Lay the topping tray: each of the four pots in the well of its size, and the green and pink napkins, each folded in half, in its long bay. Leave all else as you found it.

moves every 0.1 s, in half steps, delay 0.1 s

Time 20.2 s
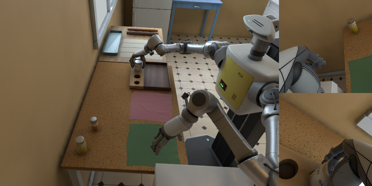C540 R504700564500600500403500522060t512512634i525587636m506588636r489583632e598680606 L532669376500600500590500543104t509510633i525388635m506387635r489387631e608647320

Ri500508499m500508499r500512500
hold
Ri500502500m500502500
hold
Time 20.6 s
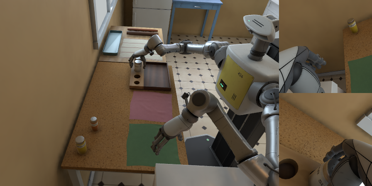C540 R504700564500600500403500522078t511504634i525598636m506598635r489598632e598681606 L532669376500600500590500543104t509510633i525388635m506387635r489387631e608647320

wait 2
R501484499
R501462499
R497442486
R488432463500496500500
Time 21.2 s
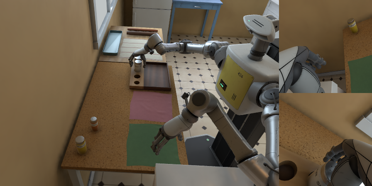C540 R504697564500600500403500523077t511504634i525598636m506598636r489598632e597679606 L532669376500600500590500543104t509510633i525388635m506387635r489387631e608647320

R477444438500492500500
R467470417500490500500
R463488407500490500500
R461494403500490500500
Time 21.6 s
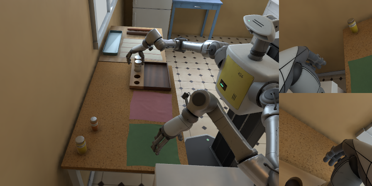C540 R499686552500600500402500518077t511504634i525598636m506598636r489598632e583674602 L532669376500600500590500543104t509510633i525388635m506387635r489387631e608647320

R463494401499488501500
R463494401499488501500
R461494403499488501500
R460496401499488501500
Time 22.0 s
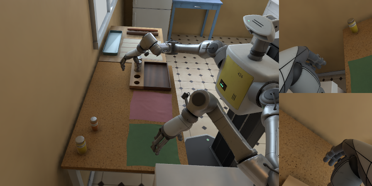C540 R490685531500600501401500510077t511504634i525598636m506598636r489598632e565675590 L532669376500600500590500543104t509510633i525388635m506387635r489387631e608647320

R461496403499488501500
R461496403499488501500
R461496403499490501500
R461496403499490501500
